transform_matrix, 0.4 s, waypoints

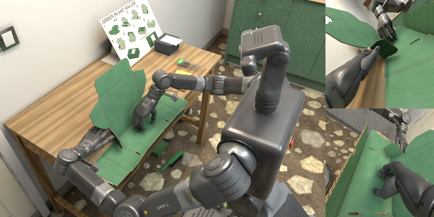R 471 -27 857, 0 0 -100, 27 96 0, 40, tips 15 19 124, 21 73 125, 4 75 125, -13 76 121, -28 78 109. L 565 177 838, 8 -43 -90, -15 89 -44, 29, tips 58 -103 74, 24 -141 100, 4 -153 101, -18 -145 98, -40 -123 85. Base. Camera -45 657 1767, 39 -61 -69, -85 -53 0
right matrix: -0.963 0.270 0.001 0.471 0.270 0.963 -0.004 -0.027 -0.002 -0.004 -1.000 0.857; gripper: 0.040; thumb: 0.015 0.019 0.124; index: 0.021 0.073 0.125; middle: 0.004 0.075 0.125; ring: -0.013 0.076 0.121; little: -0.028 0.078 0.109
left matrix: -0.985 -0.151 0.080 0.565 -0.171 0.887 -0.428 0.177 -0.006 -0.436 -0.900 0.838; gripper: 0.029; thumb: 0.058 -0.103 0.074; index: 0.024 -0.141 0.100; middle: 0.004 -0.153 0.101; ring: -0.018 -0.145 0.098; little: -0.040 -0.123 0.085
base: 0.000 0.000 0.000

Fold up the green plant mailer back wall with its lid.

right matrix: -0.965 0.262 -0.010 0.470 0.262 0.965 -0.014 -0.028 0.006 -0.016 -1.000 0.843; gripper: 0.050; thumb: 0.014 0.019 0.124; index: 0.021 0.084 0.126; middle: 0.004 0.082 0.127; ring: -0.013 0.075 0.121
left matrix: -0.985 -0.157 0.070 0.555 -0.172 0.893 -0.415 0.147 0.002 -0.421 -0.907 0.838; thumb: 0.058 -0.104 0.073; index: 0.030 -0.147 0.091; middle: 0.004 -0.153 0.102; ring: -0.018 -0.145 0.097; little: -0.040 -0.123 0.086
